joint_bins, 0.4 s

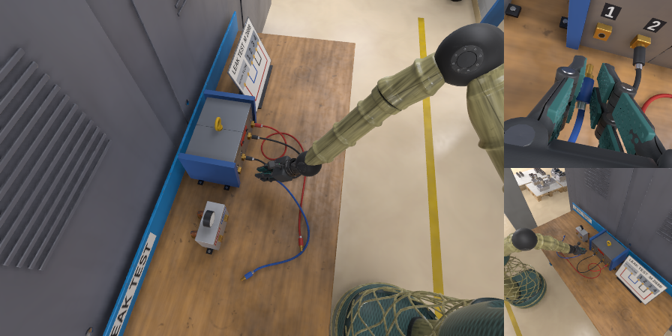R joints 130 33 7 109 8 21 136, 831 -381 99, 69 4 -72, 6 -100 0, 17. Torso joints 713. Base. Camera 669 45 1066, 20 -41 -89, -94 -33 -6

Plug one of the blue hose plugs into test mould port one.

114 130 136 106 124 116 124 0 128 128 128 128
